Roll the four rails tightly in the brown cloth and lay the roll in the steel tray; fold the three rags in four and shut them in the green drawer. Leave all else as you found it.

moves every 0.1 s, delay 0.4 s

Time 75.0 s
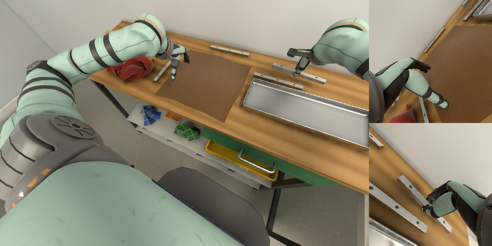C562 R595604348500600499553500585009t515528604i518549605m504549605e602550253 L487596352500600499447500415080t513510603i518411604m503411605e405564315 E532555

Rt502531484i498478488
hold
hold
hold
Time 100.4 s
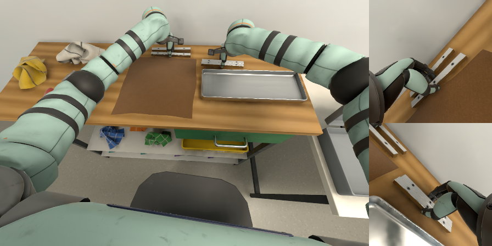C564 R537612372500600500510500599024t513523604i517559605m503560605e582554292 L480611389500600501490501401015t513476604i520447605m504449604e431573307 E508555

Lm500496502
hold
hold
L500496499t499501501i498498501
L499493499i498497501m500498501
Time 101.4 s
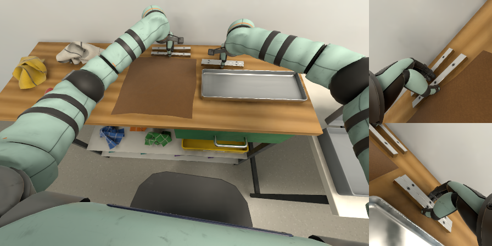C564 R537612372500600500510500599024t513523604i517559605m503559605e582554292 L480610389500600501490501401020t513477604i518445605m504443605e431572307 E508555

L500497500t500502500m500498500
L500498501500499500500t500504500i500496500m500496500
L500498501t500502500i500498500m500498500
L501497501t500506500i500495500m500494500
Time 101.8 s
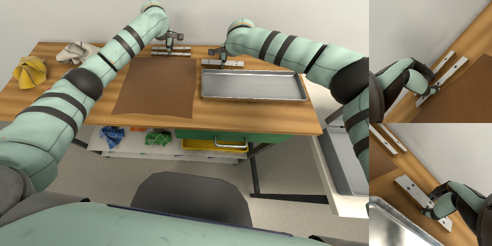C564 R537612372500600500510500599024t513523604i517559605m503560605e582554292 L480607389500600501490501401021t512478605i518444606m504443605e430571308 E508555

L501497501500499500500t500502500i500499500m500499500
L500498501t500507500i500494500m500494500
L500498501t500502500i500499500m500499500
L500498501t501506500i500494500m500494500
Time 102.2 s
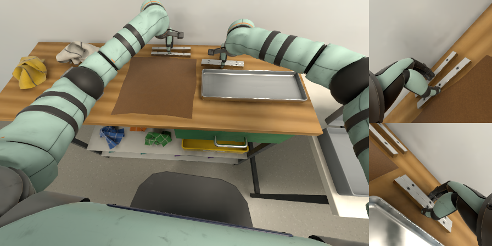C564 R537612372500600500510500599024t513523604i517559605m503560605e582554292 L480607390500600500491500400029t512481605i518440606m504440606e431571308 E508555

L500498501500499500500t501501500i500499500m500499500
L500498501t500506500i500493500m500494500
L500498501t500501500i500499500m500499500
L500498501500499500500t500507500i500494500m500494500
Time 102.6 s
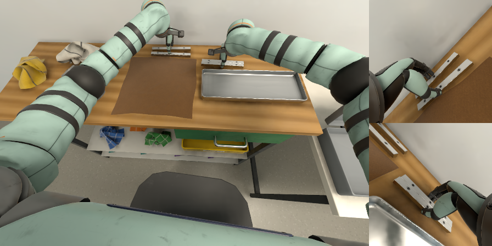C564 R537612372500600500510500599024t513523604i517559605m503560605e582554291 L481606391500600500491500400038t512486605i518435606m504435606e433570308 E508555

L501498500t500507500i500494500m500493500
hold
L500498499
hold
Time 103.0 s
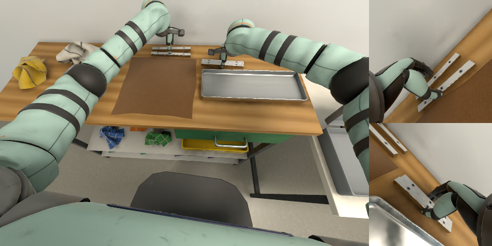C564 R537612372500600500510500599024t513523604i517559605m503560605e582554291 L481606392500600500492500400047t513490605i518431606m504431606e434569309 E508555

hold
hold
hold
L499499498
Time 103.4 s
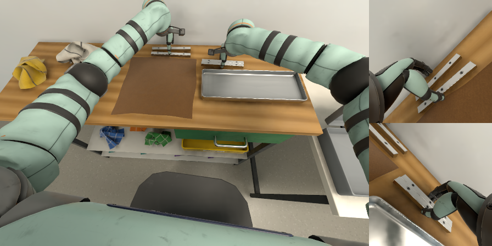C564 R537612372500600500510500599024t513523604i517559605m503560605e582554291 L481606393500600500493500400059t512496605i518425606m504424606e435569309 E508555

hold
L499498498
hold
hold
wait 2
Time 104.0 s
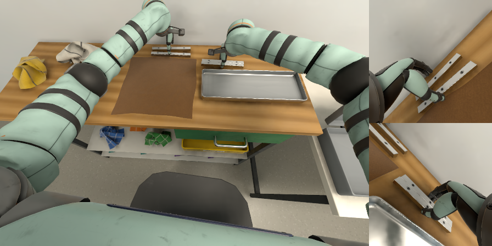C564 R537612372500600500510500599024t513523604i517559605m503560605e582554291 L480606393500600500493500400060t512497605i518425606m504424606e435569309 E508555

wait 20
L500501499
L500503499i500499500
L500504498
L500504498t500501500
Rm500489497 L500504499
L500504499m500499500
L500503499
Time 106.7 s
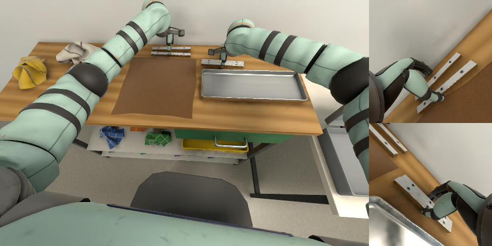C564 R537612372500600500510500599024t513523604i517559605m503560605e582554291 L480607393500600500493500400060t512497605i518425606m504424606e435569309 E508555

L500503499
Rm501489496
L500499498
Lt500498500m500502500
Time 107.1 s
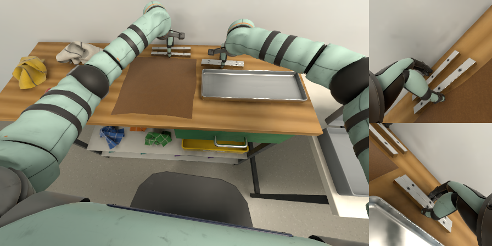C564 R537612372500600500510500599024t513523604i517559605m503560605e582554291 L481610393500600500493500400061t512498605i518424606m504424606e435570308 E508555

Lt500497500m500501500
Lt501485500i500508500m500505499
Lt500499500i500502500m500501500
Lt500491500i500505500m500504500
Lt500503499i500500499m500502500
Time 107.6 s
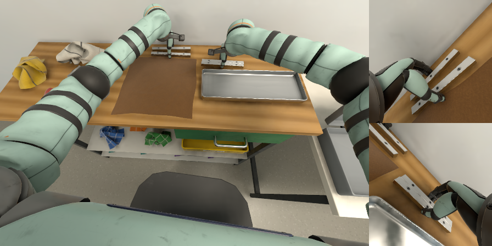C564 R537612372500600500510500599024t513523604i517559605m503560605e582554292 L480612393500600500493500400060t512497605i518424606m504424606e436570308 E508555

Lt500500499
Lt500499500
Lt500489500i500506500m500504500
Lt501479497i499513499m500507499
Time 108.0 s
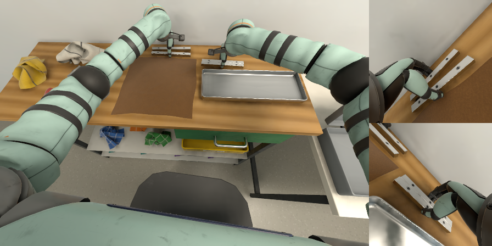C564 R537612372500600500510500599024t513523604i517559605m503560605e582554292 L480612393500600500493500400049t513490605i518429606m504427605e436571308 E508555

Lt500501500i500504500m500504500
Lt500505500
Lt500510501i500496501
Lt500504500
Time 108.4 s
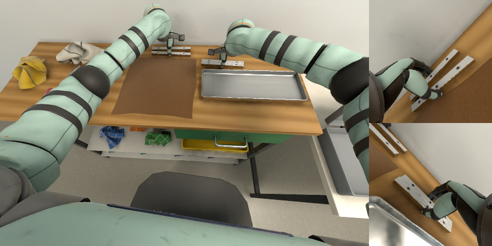C564 R537612372500600500510500599024t513523604i517559605m503560605e582554292 L480611393500600500493500400043t513486605i518431605m504430605e436570308 E508555

Lt500499500i500502500m500503500
Lt500493499i500505499m500502499
Lt500498500i500502500m500502500
Lt500492499i500505499m500502499
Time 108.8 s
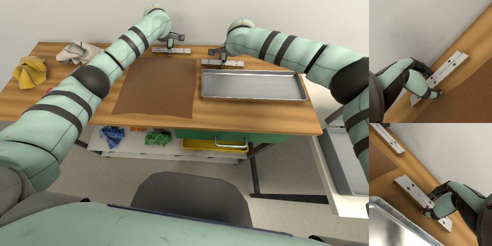C564 R537612372500600500510500599024t513523604i517559605m503560605e582554292 L480611393500600500493500400042t513488604i518433606m504433605e436570308 E508555

Lt500499500i500502500m500502500
Lt500497500i500502500m500501500
Lt501490498i500508499m500503500
Lt502480495i500514497m500506499
Lt501483495i500512497
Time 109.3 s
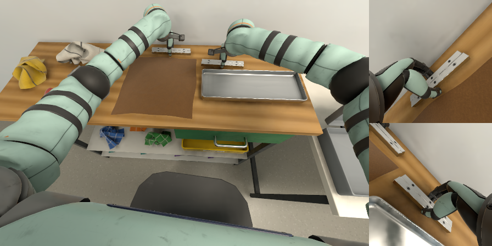C564 R537612372500600500510500599024t513523604i517559605m503560605e582554291 L480611393500600500493500400033t513482604i518437605m504436604e436570308 E508555

Lt502478492i499516495m500507498
Lt502481494i499514496m500505499
Lt502477491i499517495m500507498
Lt503475489i500519494m500508497
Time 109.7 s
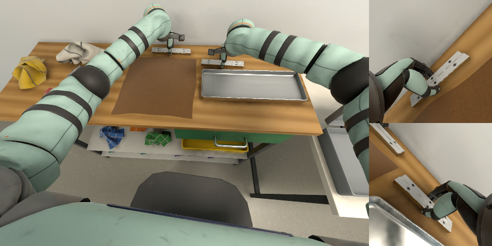C564 R537612372500600500510500599024t513523604i517559605m503560605e582554291 L480612393500600500493500400025t513477603i518440605m504439604e436570308 E508555

Lt503470487i500523492m500512496
hold
Lm500512497
Lt503471487
Lt503473489i498521494m500510498
Lt502476491i498518495m500509498
Lt503473489i498520494m501510497
Lt503470487i498522492m501511496
Lt504470487
Li499523492
Lm500511496
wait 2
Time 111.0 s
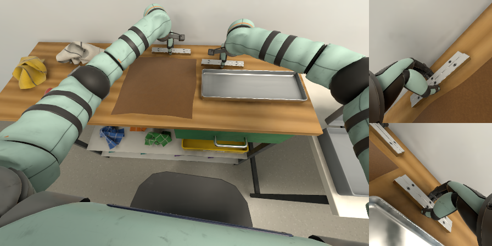C564 R537612372500600500510500599024t513523604i517559605m503560605e582554291 L481611393500600500493500400024t513477604i517441605m504440605e436570308 E508555

hold
hold
hold
hold
hold
hold
hold
hold
hold
hold
hold
hold
Lt503470486
hold
hold
hold
Lt504470487
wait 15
Lt503470487m500511496
hold
hold
Li501522492
hold
Li500522492
hold
hold
hold
hold
hold
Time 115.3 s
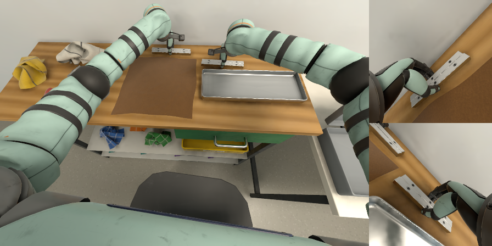C564 R537612372500600500510500599024t513523604i517559605m503560605e582554291 L480611393500600500493500400024t513477604i518441605m503440605e436570308 E508555

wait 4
L500497498
L500495498
L500493497
L500492497
L500492498
L500492498
L499491494
L498491490
Rm500489496 L497492488
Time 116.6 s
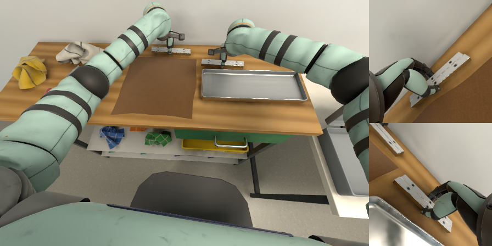C564 R537612372500600500510500599024t513523604i517559605m503559605e582554291 L480610392500600500493500400024t513477604i518441605m503440605e435570308 E508555

L497492488
L498491489
L498492488t504469486
L497494480
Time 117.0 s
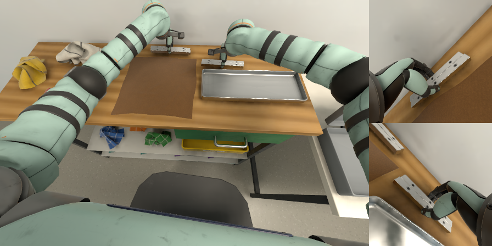C564 R537612372500600500510500599024t513523604i517559605m503559605e582554291 L480608391500600500493500400024t513477604i518441605m503440605e433571308 E508555

L495495473
L493497470
L493497469
L494497469
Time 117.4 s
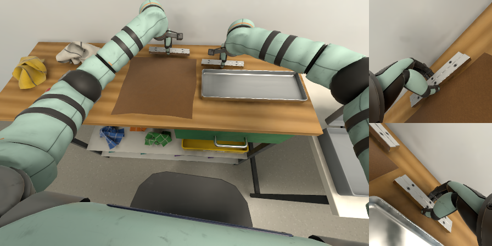C564 R537612372500600500510500599024t513523604i517559605m503559605e582554291 L479606386500600500493500400024t513477604i518441605m503440605e428573306 E508555

L494497469
L494497469
L494497469
L494497469
